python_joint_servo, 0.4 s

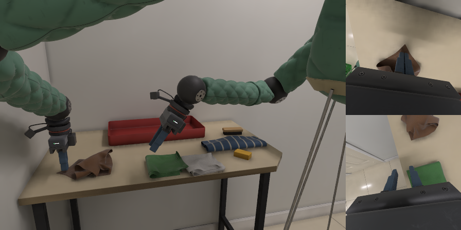R joints 44 12 -84 110 27 -70 37, 518 290 116, 27 51 -82, 85 -53 -5, 32. L joints 57 60 -84 87 73 -66 92, 746 499 23, 0 0 -100, 88 -47 0, 0. Torso joints 865. Base. Camera -55 697 417, 73 -62 -28, -65 -76 0
right.servo_j([0.767, 0.206, -1.472, 1.927, 0.479, -1.214, 0.641])
right.gripper.move(0.032)
left.servo_j([0.987, 1.042, -1.468, 1.521, 1.277, -1.152, 1.612])
left.gripper.move(0.000)
torso.move(0.865)
base.move(0.000, 0.000, 0.000)

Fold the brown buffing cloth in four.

right.servo_j([0.766, 0.206, -1.473, 1.927, 0.478, -1.213, 0.641])
left.servo_j([1.017, 1.060, -1.480, 1.554, 1.288, -1.171, 1.625])
left.gripper.move(0.005)
